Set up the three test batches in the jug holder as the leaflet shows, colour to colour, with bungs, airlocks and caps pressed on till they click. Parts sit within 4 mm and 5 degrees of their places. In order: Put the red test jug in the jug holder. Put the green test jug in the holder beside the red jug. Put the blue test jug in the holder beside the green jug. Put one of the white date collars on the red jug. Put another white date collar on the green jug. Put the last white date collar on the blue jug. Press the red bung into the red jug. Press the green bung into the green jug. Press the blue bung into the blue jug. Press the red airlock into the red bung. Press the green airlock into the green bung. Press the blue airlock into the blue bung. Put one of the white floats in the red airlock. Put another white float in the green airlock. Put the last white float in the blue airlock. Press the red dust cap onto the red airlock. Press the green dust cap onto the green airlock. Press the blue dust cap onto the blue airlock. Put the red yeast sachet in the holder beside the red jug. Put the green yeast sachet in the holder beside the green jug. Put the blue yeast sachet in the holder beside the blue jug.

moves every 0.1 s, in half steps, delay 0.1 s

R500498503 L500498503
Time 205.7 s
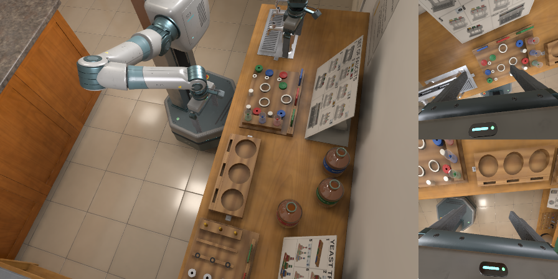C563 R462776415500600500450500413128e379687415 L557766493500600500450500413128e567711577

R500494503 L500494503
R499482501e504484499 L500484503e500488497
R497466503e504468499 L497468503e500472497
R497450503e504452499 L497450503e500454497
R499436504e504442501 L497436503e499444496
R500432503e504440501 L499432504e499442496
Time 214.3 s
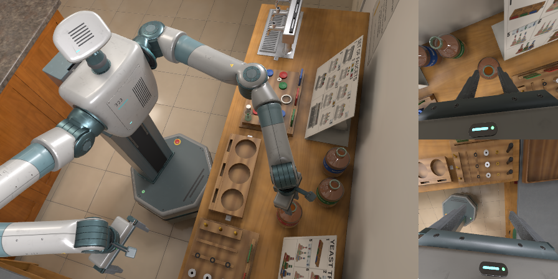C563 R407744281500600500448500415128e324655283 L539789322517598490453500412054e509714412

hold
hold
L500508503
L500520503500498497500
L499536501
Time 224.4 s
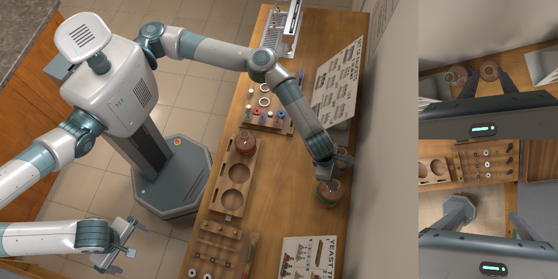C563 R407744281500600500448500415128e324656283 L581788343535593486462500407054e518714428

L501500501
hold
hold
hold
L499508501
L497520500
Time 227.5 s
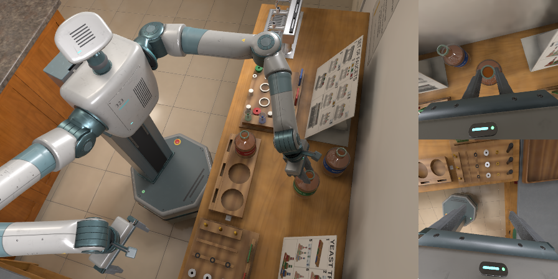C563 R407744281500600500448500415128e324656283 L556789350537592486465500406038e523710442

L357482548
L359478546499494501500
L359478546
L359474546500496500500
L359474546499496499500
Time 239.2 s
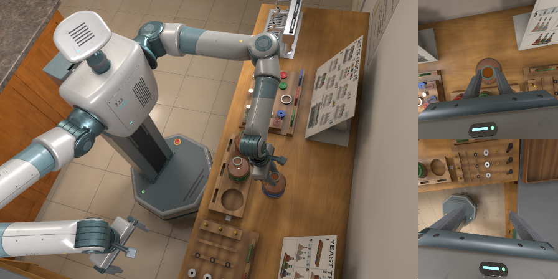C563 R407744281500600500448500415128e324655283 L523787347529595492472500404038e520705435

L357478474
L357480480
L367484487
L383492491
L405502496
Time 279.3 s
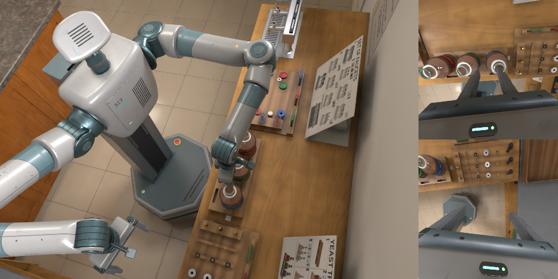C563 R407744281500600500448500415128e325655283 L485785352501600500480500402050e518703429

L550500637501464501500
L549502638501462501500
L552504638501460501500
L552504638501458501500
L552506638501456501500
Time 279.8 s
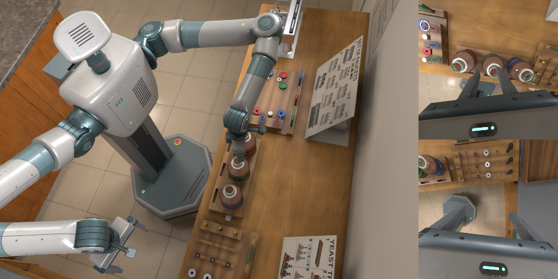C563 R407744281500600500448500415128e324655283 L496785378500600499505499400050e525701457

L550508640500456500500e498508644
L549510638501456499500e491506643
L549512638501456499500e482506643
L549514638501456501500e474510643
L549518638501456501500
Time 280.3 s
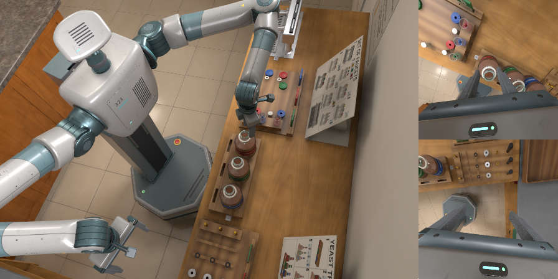C563 R407744281500600500448500415128e324655283 L506787405500600499534499406050e525703486

L548520637500456500500
L546526635500456500500
L543534636501458499500
L540542633503460500500
L533558626503462500500e444526605
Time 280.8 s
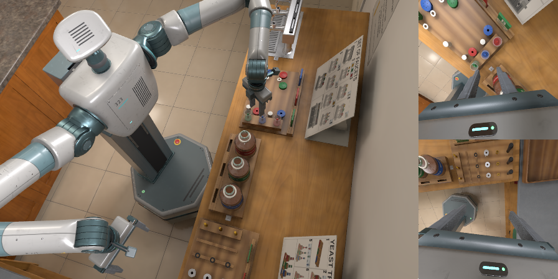C563 R407743281500600500448500415128e324655283 L515791432500600499561499421050e516707516

L526574613501462499500
L510596586500464500500
L496608555500468500500
L485606524500474500500
L479594502501480499500
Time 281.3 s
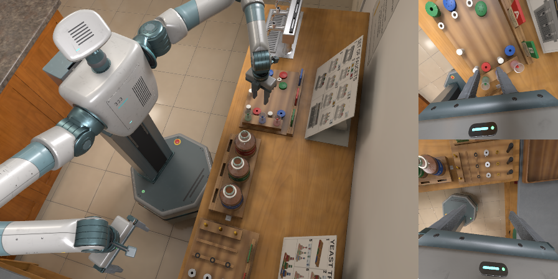C563 R407743281500600500448500415128e325655283 L520807452499600500579500438050e507714532

L482570493501486499500
L486550492499490499500
L491528494499494499500
hold
hold
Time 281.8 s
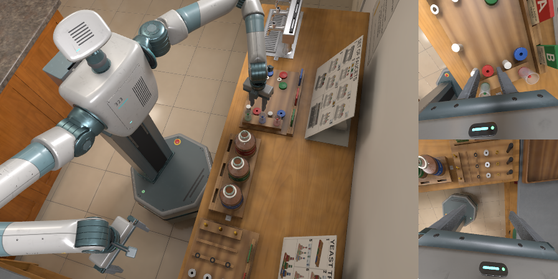C563 R407744281500600500448500415128e325655283 L517821452500600500585500447050e509720529

hold
hold
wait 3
L499498499e506494491
hold
L499498499
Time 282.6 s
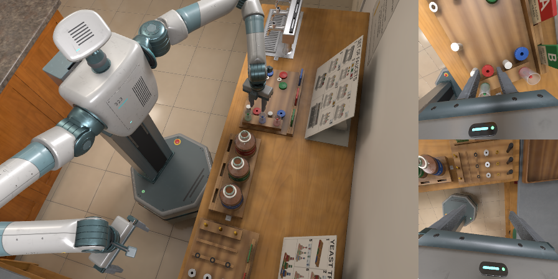C563 R407743281500600500448500415128e325655283 L517822451500600500585500447050e509720529

hold
hold
L499502501
L499506501
L499514501
L499520501
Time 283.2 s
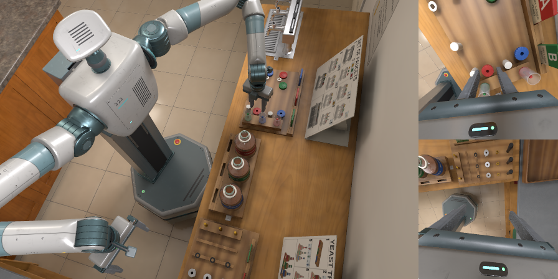C563 R407743281500600500448500415128e325655283 L517822451500600500585500447050e509719528

hold
hold
L499502501
L499500501
hold
hold
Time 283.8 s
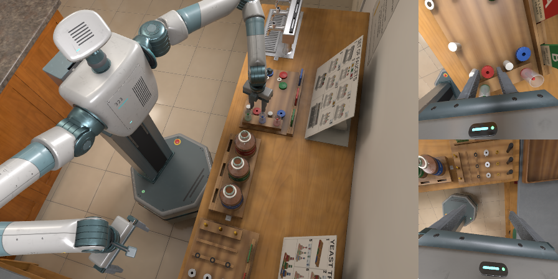C563 R407743281500600500448500415128e325655283 L517825451500600500585500447050e510720527

L499512501
L499524501
L499528501
L499522501
hold
hold
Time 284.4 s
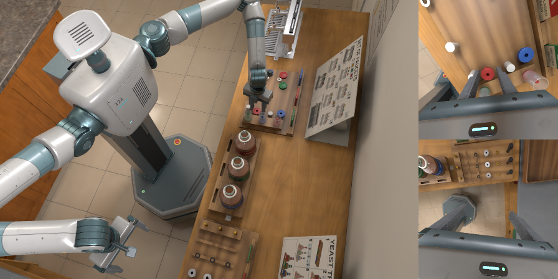C563 R407743281500600500448500415128e325655283 L517829451500600500585500447050e510722526

hold
L497500500500500500460
L500500500500500500460
L500498500500500500460
L500498500500500500490
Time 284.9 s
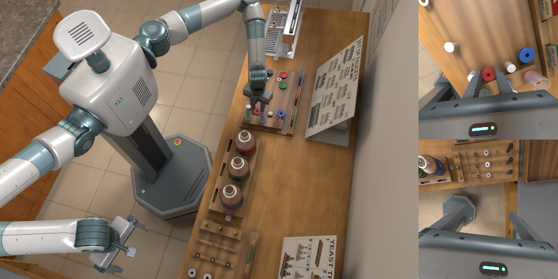C563 R407743281500600500448500415128e325655283 L517829451500600500585500447038e510722526

L499496501500500500490
L499486501500500500490
L497470503500502500500
L496450504500508500500
L493432507500516500500
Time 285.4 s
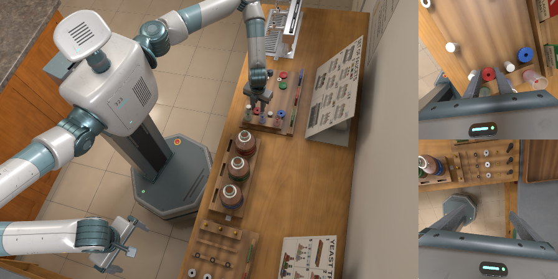C563 R407743281500600500448500415128e325655283 L517827451500600500585500447038e510722527

L489414509500528500500
L482404507500538500500e486460526
L480400492500544500500e496458510
L479406473500546500500
L479416453501548501500
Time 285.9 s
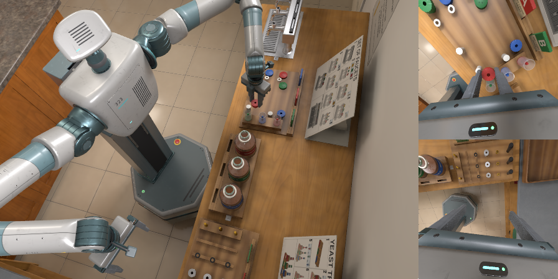C563 R407743281500600500448500415128e325655283 L515810451500600499571499430038e507715532

L480428441501548501500
L483436435501548501500
L483444432500548500500
L483448429500550500500
L481452428500550500500
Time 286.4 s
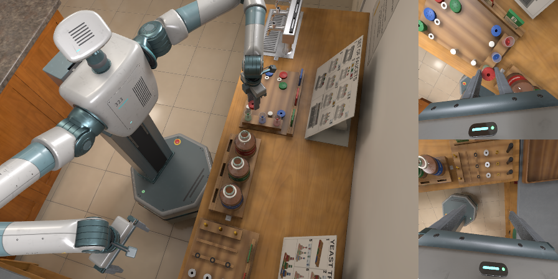C563 R407744281500600500448500415128e325655283 L511796439500600500545500410038e512710523

L481456425500550500500e536470415
L483458421500548500500
L481460420500548500500
L480460418500548500500
L475458414497548500500
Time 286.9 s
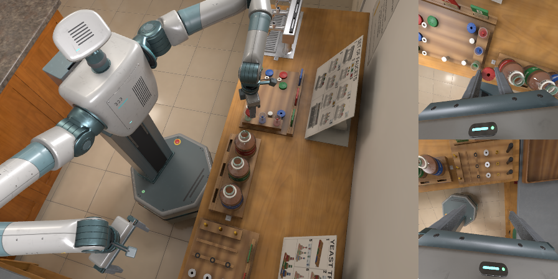C563 R407744281500600500448500415128e325655283 L508788424500600501512501401038e519704508

L473458411497548500500
L471462410499546501500e519472398
L470468411500542500500
L471484424500534500500
L474500441499526499500
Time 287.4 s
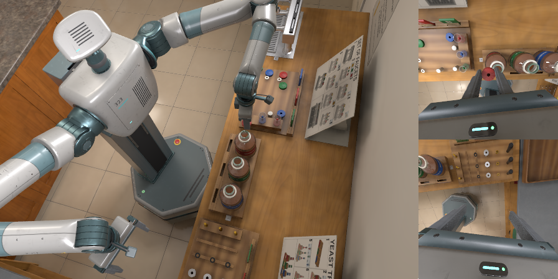C563 R407744281500600500448500415128e325655283 L503781406500600500481500402038e524699489

L481516465
L490522485
L496522496
L499516501
L500510503
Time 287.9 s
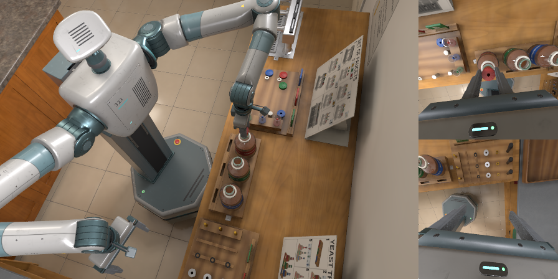C563 R407744281500600500448500415128e324655283 L500784400500600500472500404038e525700480

hold
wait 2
L500498503500502500500
hold
L500502503
L500508503
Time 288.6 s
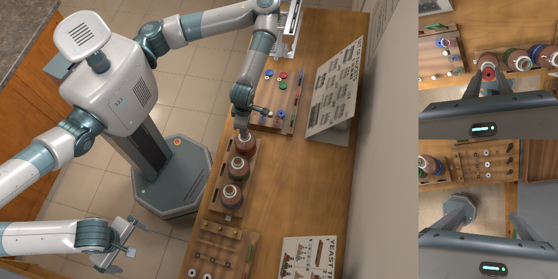C563 R407744281500600500448500415128e324655283 L501785400500600500472500404038e525701480

L500514503
L499518501
L499516501
hold
hold
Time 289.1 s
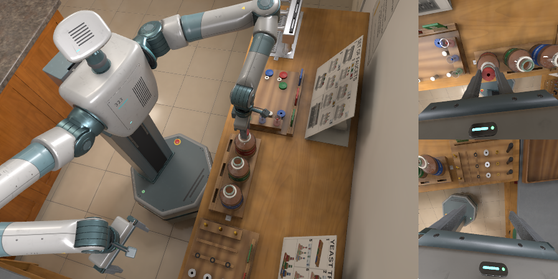C563 R407744281500600500448500415128e324655283 L501788400500600500471500404038e526703479

hold
hold
L500500503
L499494504
hold
L499496504
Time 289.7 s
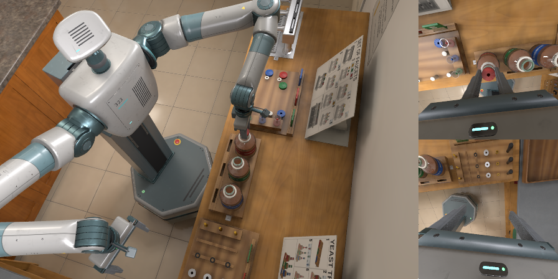C563 R407744281500600500448500415128e325655283 L501787400500600500471500404038e526703479

L500502503
L499508501
hold
L499504501
hold
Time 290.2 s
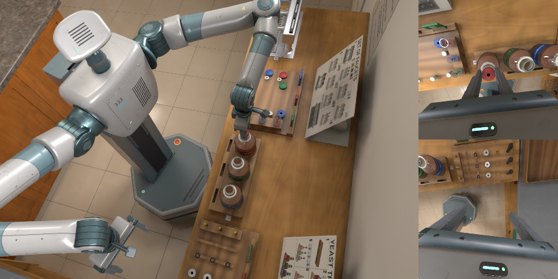C563 R407744281500600500448500415128e324655283 L501788400500600500471500404038e526703479

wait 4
L499500504
hold
hold
L500504503
L500512503
L500518503
L499522501e501506493
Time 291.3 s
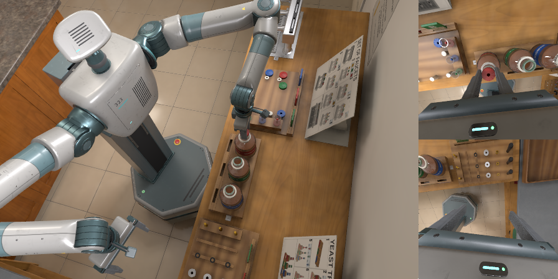C563 R407744281500600500448500415128e324655283 L501789400500600500471500404038e526704480

L500520503e500506492
L500524503
hold
hold
hold
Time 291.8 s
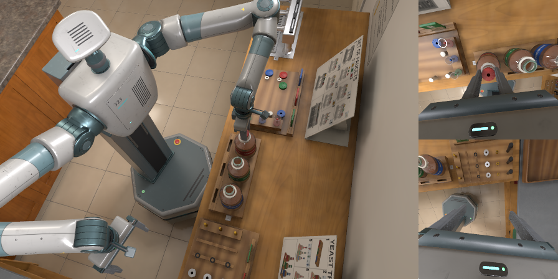C563 R407744281500600500448500415128e325655283 L501791400500600500471500404038e526704479

L499508504
L499496504
L499494504
hold
L499492504
hold
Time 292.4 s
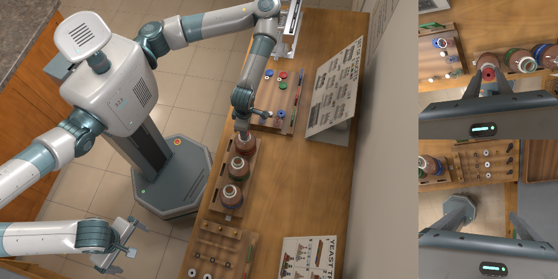C563 R407744281500600500448500415128e325655283 L501791400500600500471500404038e526704479

hold
hold
hold
L499492501500500500513
hold
hold
